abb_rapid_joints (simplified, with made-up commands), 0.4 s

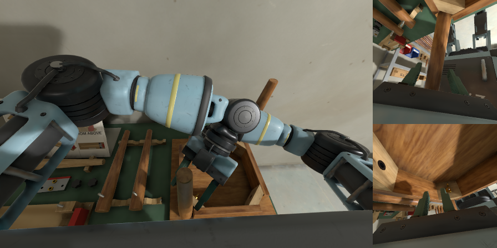R joints 85 29 -77 94 100 -86 -81, 394 -62 120, -47 32 -82, -61 -79 4, 28. L joints 120 -7 -101 92 136 -108 -125, 258 -10 276, -53 53 -66, -71 -71 0, 64. Torso joints 442. Base. Camera 172 -4 612, 66 -3 -75, -5 -100 0
T_ROB_R: MoveAbsJ [84.7,29.2,-77.1,94.4,100.4,-86.5,-80.5], v10, fine, tool0;
T_ROB_R: g_MoveTo 28.2;
T_ROB_L: MoveAbsJ [119.8,-6.9,-100.9,91.9,135.7,-108.1,-125.3], v10, fine, tool0;
T_ROB_L: g_MoveTo 63.7;
Set_torso [442.0];
Set_base [0.0,0.0,0.0];

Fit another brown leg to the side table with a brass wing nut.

T_ROB_R: MoveAbsJ [96.6,21.0,-83.8,85.5,79.6,-86.4,-94.4], v400, fine, tool0;
T_ROB_L: MoveAbsJ [119.7,-6.9,-101.2,91.8,135.6,-107.9,-125.6], v10, fine, tool0;
Set_torso [443.4];
Set_base [0.1,-0.1,0.0];
